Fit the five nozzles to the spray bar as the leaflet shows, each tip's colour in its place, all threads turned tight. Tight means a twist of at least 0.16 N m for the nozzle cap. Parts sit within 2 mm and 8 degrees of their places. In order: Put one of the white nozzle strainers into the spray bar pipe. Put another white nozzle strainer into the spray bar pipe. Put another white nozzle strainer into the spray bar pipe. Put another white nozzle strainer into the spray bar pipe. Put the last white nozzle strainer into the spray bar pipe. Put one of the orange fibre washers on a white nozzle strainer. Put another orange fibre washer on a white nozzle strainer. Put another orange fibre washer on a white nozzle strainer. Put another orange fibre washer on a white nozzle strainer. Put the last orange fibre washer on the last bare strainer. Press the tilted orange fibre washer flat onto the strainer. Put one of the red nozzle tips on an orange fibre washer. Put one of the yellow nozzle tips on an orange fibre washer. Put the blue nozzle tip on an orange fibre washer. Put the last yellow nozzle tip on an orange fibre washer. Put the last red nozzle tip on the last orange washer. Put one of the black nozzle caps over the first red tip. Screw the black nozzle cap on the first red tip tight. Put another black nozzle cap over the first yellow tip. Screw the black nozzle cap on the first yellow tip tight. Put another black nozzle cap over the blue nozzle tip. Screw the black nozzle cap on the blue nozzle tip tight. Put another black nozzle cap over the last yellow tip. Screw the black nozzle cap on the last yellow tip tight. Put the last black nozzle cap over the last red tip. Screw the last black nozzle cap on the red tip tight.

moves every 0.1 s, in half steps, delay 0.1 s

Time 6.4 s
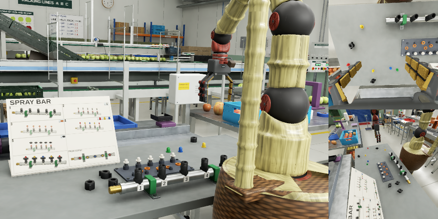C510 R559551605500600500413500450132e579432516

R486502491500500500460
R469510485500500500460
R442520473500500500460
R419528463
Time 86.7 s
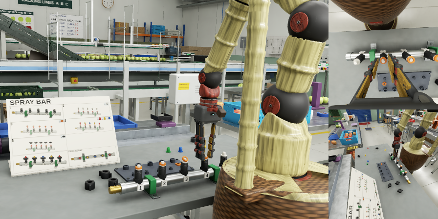C510 R542590545500600500413500451031e575434498

R492458519
R480466540
R463484571
R452504590
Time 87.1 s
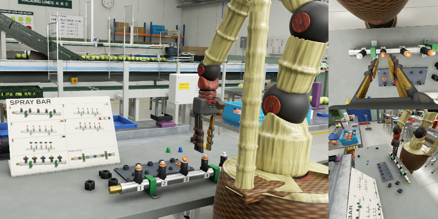C510 R539583551500600500413500451031e574433500

R449522598
R449528595
R452536590
R455542584
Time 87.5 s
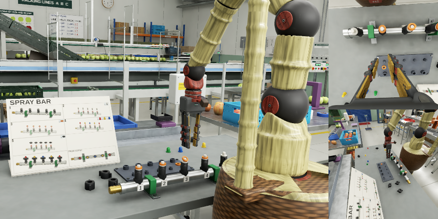C510 R527588572501600499413500451031e562440518

R464550566
R476554545
R490546522
R501534506
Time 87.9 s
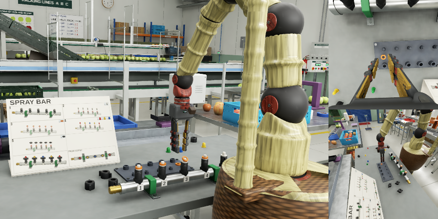C510 R520599585501600499413500451031e555449531

R504520498
R503510497
R501504498
R503500500
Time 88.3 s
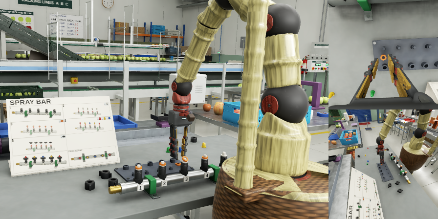C510 R520604585500600500413500451031e554451533

hold
hold
hold
R503508500
R504520498
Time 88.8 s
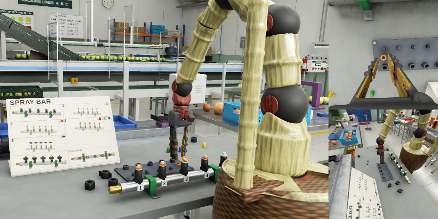C510 R520605585500600500413500451031e554452533

R504532498
R503532500
R504524498
R503510497
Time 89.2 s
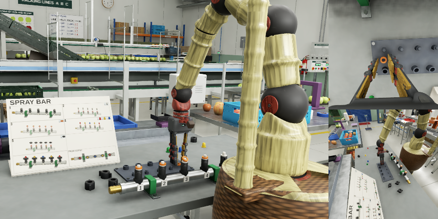C510 R520612585500600500413500451031e551456536

hold
R503500500500500500490
R503500500500500500487
hold
hold
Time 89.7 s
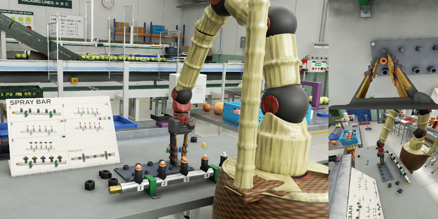C510 R520612585500600500413500451031e551456536

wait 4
R501498498500500500495
hold
hold
hold
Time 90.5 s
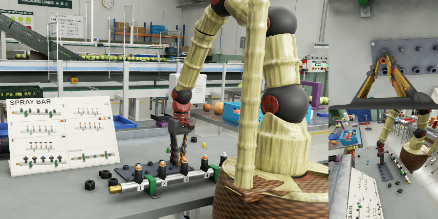C510 R520612585500600500413500451021e551456536

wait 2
R503480500
R505460497
R519444490
R536440478
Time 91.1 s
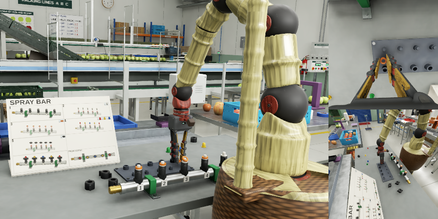C510 R521605584500600500413500451021e554451532

R555438467
R567438459
R573440454
R576442454
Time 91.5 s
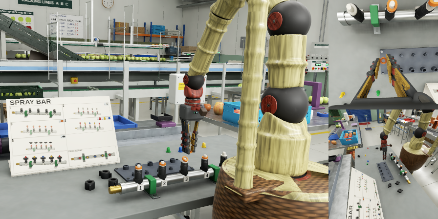C510 R534593576499600501413500451021e565441520

R578444452
R578446452
R578450452
R576458454
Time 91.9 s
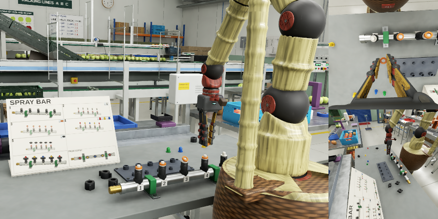C510 R550582566499600501413499451021e577433504

R562474462
R541490474
R522508489
R508516496
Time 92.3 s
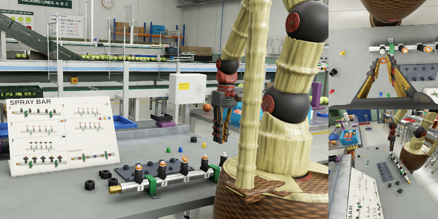C510 R559580560500600500413500451021e581431497

R503516500
R501508498
R503502497
hold
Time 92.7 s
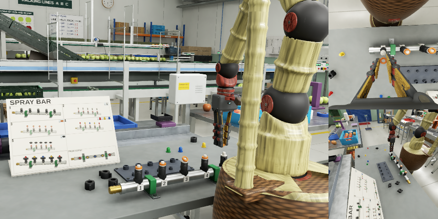C510 R559582560500600500413500451021e581432499

hold
hold
hold
hold
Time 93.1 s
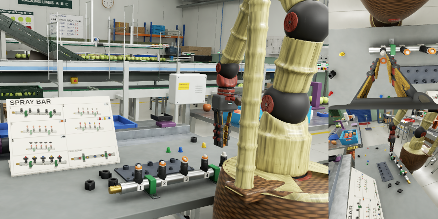C510 R559582560500600500413500451021e581432499

hold
R503498497
hold
R501498498
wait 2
R506502492
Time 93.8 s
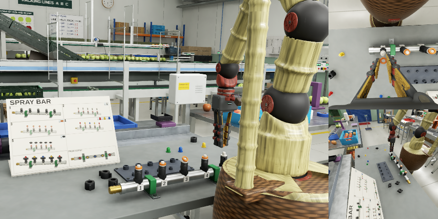C510 R559583560500600500413500451021e581432499

R510508485
R511510483
R510510485
R507510488
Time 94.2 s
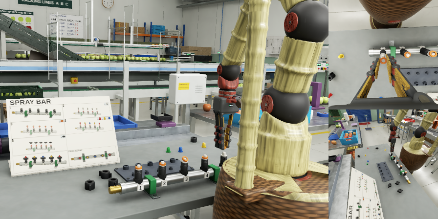C510 R561585558500600500413500451021e581432498

R506510492
R503510497
R503512500
R503512500
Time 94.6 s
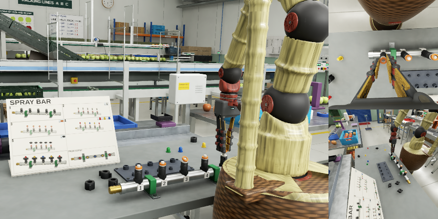C510 R561587557500600500413500451021e580433500

R503512497
R503510497
R501506498
hold
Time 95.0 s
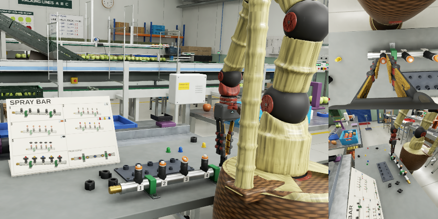C510 R562590556500600500413500451021e580434502

R501500498
hold
hold
R501500498500500500510
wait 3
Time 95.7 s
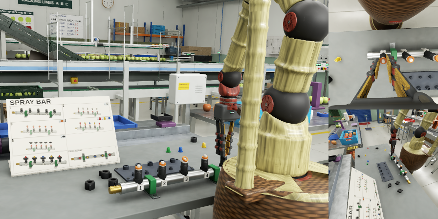C510 R561590557500600500413500451023e579434503

hold
hold
hold
hold
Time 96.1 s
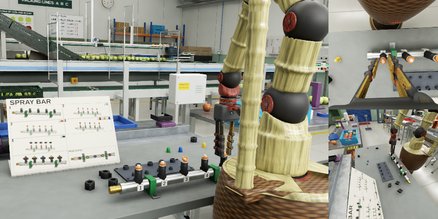C510 R561591556500600500413500451031e579434503

R503480500
R500464497500496500484
R486456489500478500500
R469460478500456500500
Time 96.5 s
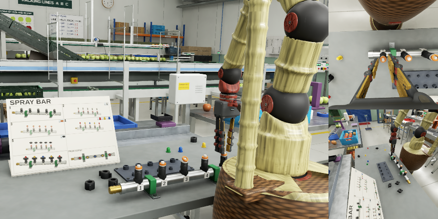C510 R560585556500600500416500445031e581432497

R447466467500428500500
R430472456499406502500
R422476450497396500500
R421480448499392502500
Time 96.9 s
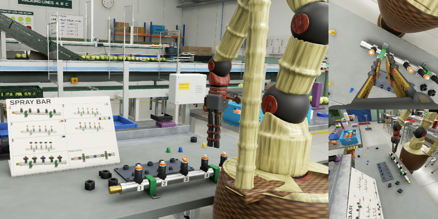C510 R547579547501600501464501407015e581430490

R421484448497392503500
R421488448496394502500
R421492451496394502500
R425496452497396503500
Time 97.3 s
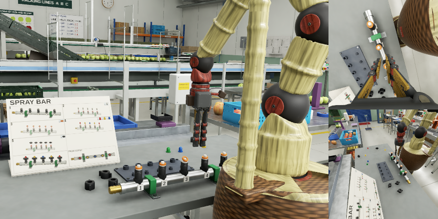C510 R529577537502600501540500408015e579430488

R442504460497414503500
R462510471497438503500
R481516485497466503500
R497518495
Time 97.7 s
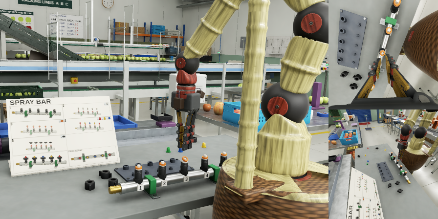C510 R520579530501600500578499437015e574431490

R503516500
R503510500
hold
hold
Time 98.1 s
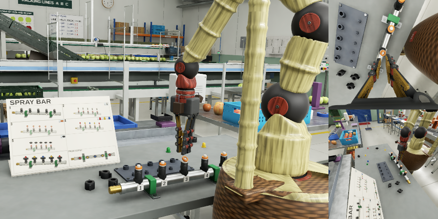C510 R520582530500600500578500437015e572432492

hold
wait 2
R508502506
R514506511
R517510514
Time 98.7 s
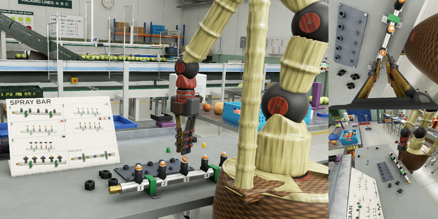C510 R520582531500600500578500438015e572432492

R517510514
R512510510
R508510506
R504508501
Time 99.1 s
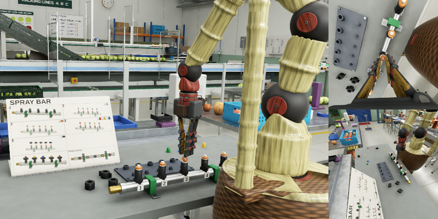C510 R523585534500600500578500437015e571433494

R503506500
R500504500
R499504502
R499504502
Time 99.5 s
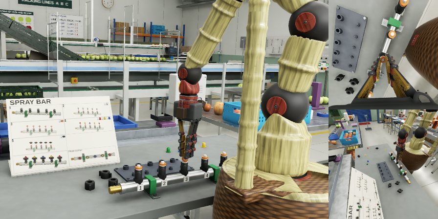C510 R523587534500600500578500437015e569433496

R503504500
R504506498
R504506498
R503504500
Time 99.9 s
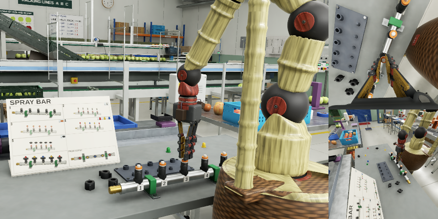C510 R522589535500600500578500437015e568434497

R503502500
hold
hold
R504494498
R504486498
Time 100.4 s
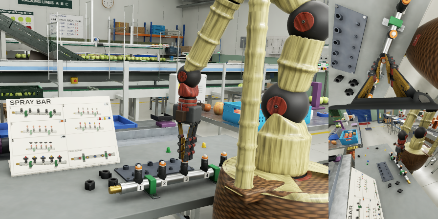C510 R522589535500600500578500437015e568434497

R503476500
R503470500500500500514
R503472500
R503476500
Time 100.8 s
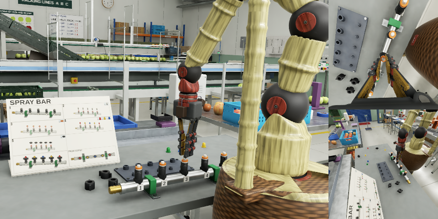C510 R523584534500600500578500437015e571432494

hold
R501494498
hold
hold
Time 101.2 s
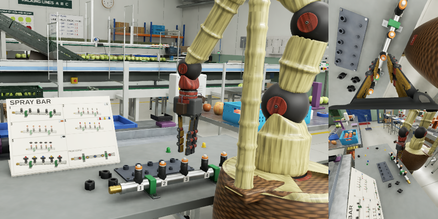C510 R522583534500600500578500437029e572432493

hold
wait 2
R493486497500508500500
R479476491500518500500
R449474477500528500500
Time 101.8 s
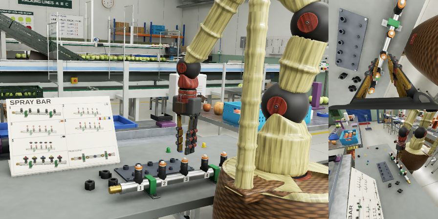C510 R520581534500600500574500433029e572431492

R421482464500536500500
R403490457500540500500
R397498455499540502500
R396502454499540502500
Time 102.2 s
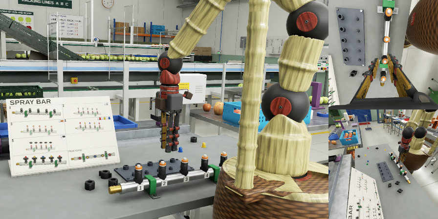C510 R501579525501600500553500415029e563433493

R397504455500540503500
R399506454499540504500
R397508452497542503500
R396508454497542503500
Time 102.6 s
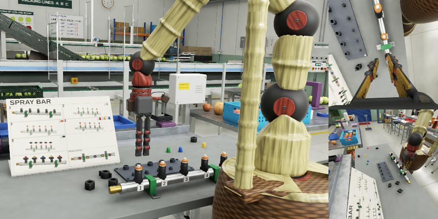C510 R478580516501600500525500403029e548437493

R396510454500540503500
R397510455500540503500
R397512455499540504500
R397512455497542503500
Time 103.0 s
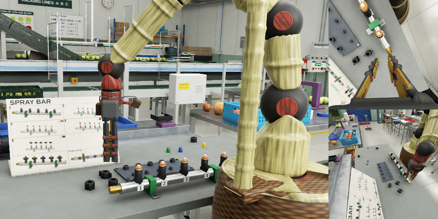C510 R456583506501600501495501400029e532444491

R397514455499542502500
R396512454500540503500
R397514455500540503500
R397514455499540504500
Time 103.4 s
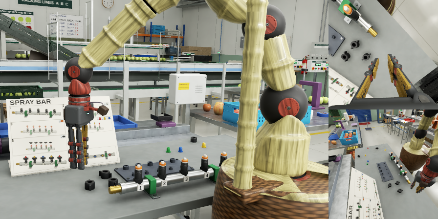C510 R433586497501600501466501406029e516454488

R397516455499540504500
R397516455500542503500
R397516455499542502500
R397518455499540502500
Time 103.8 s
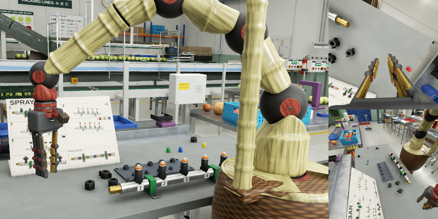C510 R411590487501600500439501421029e501468484

R399518456500540503500
R399520456500540503500
R403522457499540504500
R423522465499532504500
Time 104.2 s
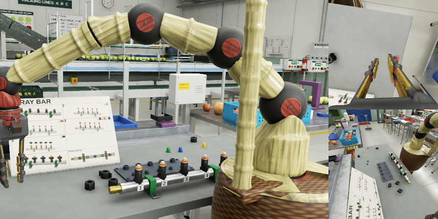C510 R389595478502600500419501442029e487487479

R446522474500524503500
R473522489
R494526498499504504500
R504520501
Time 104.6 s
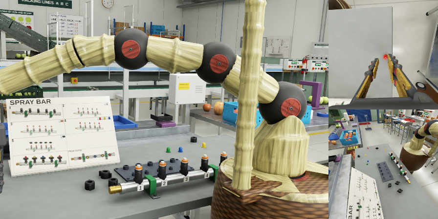C510 R381601474501600500413501451029e481499478

R504510501
R503502500
hold
hold
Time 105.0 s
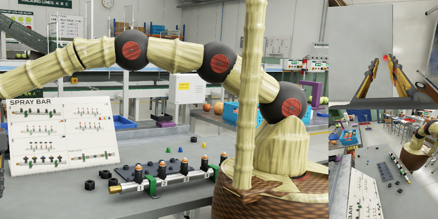C510 R381603474500600500413500451029e481499478

hold
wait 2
R506496499
R507494501
hold
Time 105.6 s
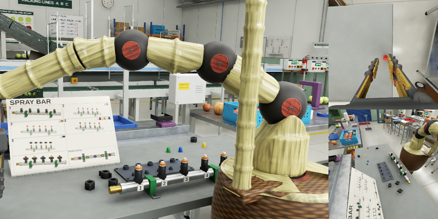C510 R381603475500600500413500451029e482499478

hold
hold
hold
R498504499
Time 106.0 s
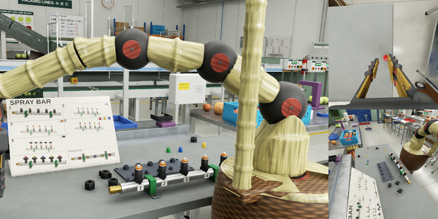C510 R381602475500600500413500451029e482499478

R494510501
R492514501
R490512502
R499526502
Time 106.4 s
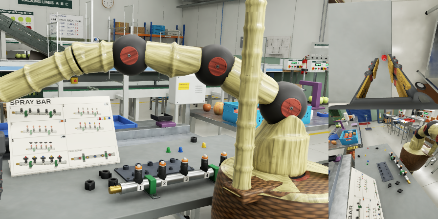C510 R379606475500600500413500451029e480504478

R503536500500500500471
R506530499
R503512500
R503498500
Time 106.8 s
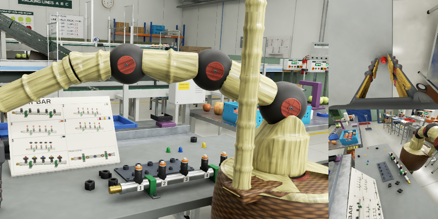C510 R378612475501600500413500451029e479508478

hold
hold
hold
hold
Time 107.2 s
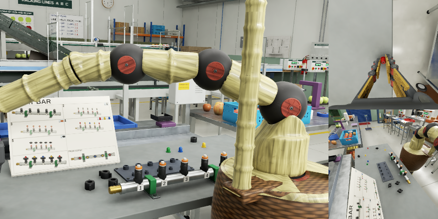C510 R378612475500600500413500451015e479508478

hold
R506484499
R507472501
R523462506
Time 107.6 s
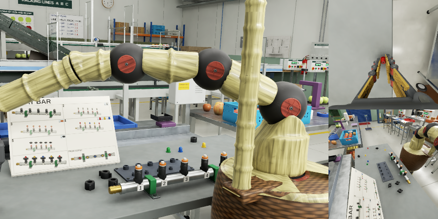C510 R378610475500600500413500451015e479506478

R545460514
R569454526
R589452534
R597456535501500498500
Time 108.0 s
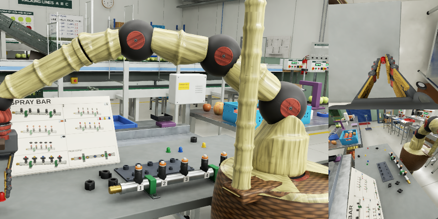C510 R391602480499600500413499451015e488487481

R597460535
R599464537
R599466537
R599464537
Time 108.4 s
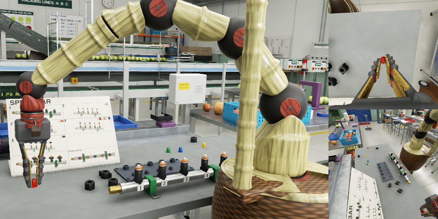C510 R412595488499600500413499451015e502468484

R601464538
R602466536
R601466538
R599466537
